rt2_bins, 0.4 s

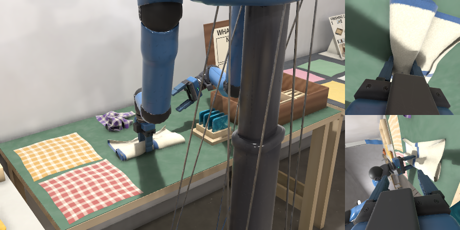R 422 -243 958, 21 90 -37, -8 -36 -93, 80. L 430 -52 815, 1 0 -100, 96 -28 1, 47. Base. Camera -680 1035 1678, 60 -68 -42, -75 -66 -1

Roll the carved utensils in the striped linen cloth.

0 128 128 128 128 128 128 37 128 128 128 128 128 128 140 128 128 128
